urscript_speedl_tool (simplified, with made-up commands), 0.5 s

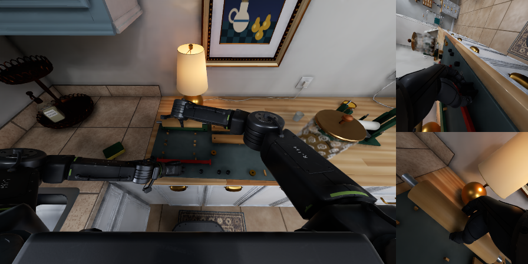R -79 525 474, 0 100 0, -1 0 100, 44, tips 14 11 105, 17 67 105, 3 67 105, -11 67 102, -23 64 91. L -102 626 253, 2 87 50, -100 0 5, 25, tips 13 -21 105, 20 -59 105, 5 -58 105, -9 -34 56, -18 -33 50. Base. Head 0 52. Camera 661, 0 79 61, 100 0 0

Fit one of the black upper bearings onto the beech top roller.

right: speedl(in_tool([-0.056, 0.040, -0.159, 0.00, 0.00, -0.12]), a=5)
right: rq_move(163)
right: set_thumb([-0.003, 0.000, 0.000])
right: set_index([0.000, 0.000, 0.000])
right: set_middle([0.000, 0.000, 0.000])
right: set_ring([0.000, 0.000, 0.000])
right: set_little([0.000, 0.000, 0.000])
left: speedl(in_tool([0.000, 0.000, 0.000, 0.00, 0.00, 0.00]), a=5)
left: rq_move(232)
left: set_thumb([0.002, -0.025, -0.009])
left: set_index([-0.002, 0.009, -0.002])
left: set_middle([-0.001, 0.009, -0.005])
left: set_ring([0.000, 0.000, -0.006])
left: set_little([-0.001, 0.000, -0.003])
set_base([0.000, 0.000, 0.000])
set_head([0.00, 0.00])
